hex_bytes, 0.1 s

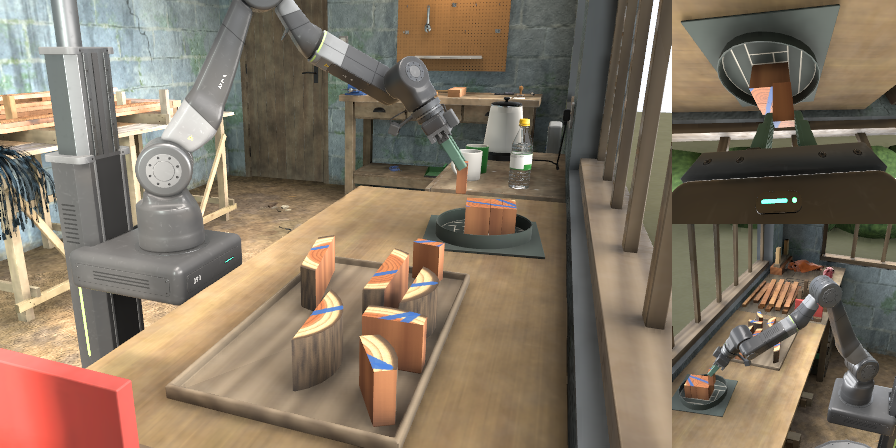R 279 243 1257, 55 82 -14, 25 0 97, 28. Base. Camera 402, 0 29 96, 100 0 0

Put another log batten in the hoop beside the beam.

81C80682B800800800FFC800800800
